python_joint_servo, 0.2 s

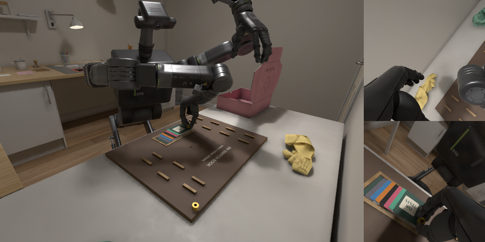R joints 120 -6 -96 64 132 -112 -126, 453 59 807, 0 0 -100, -93 -37 0, 8, tips 15 35 125, 24 58 126, 6 59 126, -10 40 65, -22 39 59. L joints 149 44 -85 94 93 -97 50, 542 210 1067, 0 0 -100, -100 0 0, 96, tips 15 12 123, 21 -106 124, 4 -106 125, -13 -107 122, -28 -104 102. Torso joints 93. Camera 1016 -289 1121, -79 44 -42, 47 88 4
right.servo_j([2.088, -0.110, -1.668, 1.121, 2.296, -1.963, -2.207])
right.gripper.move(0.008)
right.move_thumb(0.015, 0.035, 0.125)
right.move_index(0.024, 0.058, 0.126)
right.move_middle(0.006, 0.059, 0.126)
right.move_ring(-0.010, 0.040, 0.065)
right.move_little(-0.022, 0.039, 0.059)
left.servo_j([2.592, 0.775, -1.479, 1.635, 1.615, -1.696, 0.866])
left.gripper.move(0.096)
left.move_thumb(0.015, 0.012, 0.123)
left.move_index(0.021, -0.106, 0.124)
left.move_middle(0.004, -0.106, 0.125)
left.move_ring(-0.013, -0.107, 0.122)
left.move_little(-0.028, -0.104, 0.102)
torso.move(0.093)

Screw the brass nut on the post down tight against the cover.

right.servo_j([2.090, -0.011, -1.674, 1.196, 2.382, -1.785, -1.922])
right.gripper.move(0.000)
right.move_thumb(0.017, 0.052, 0.119)
right.move_index(0.022, 0.050, 0.123)
right.move_middle(0.006, 0.052, 0.122)
right.move_ring(-0.010, 0.040, 0.062)
right.move_little(-0.020, 0.040, 0.056)
left.servo_j([2.591, 0.774, -1.479, 1.636, 1.615, -1.695, 0.867])
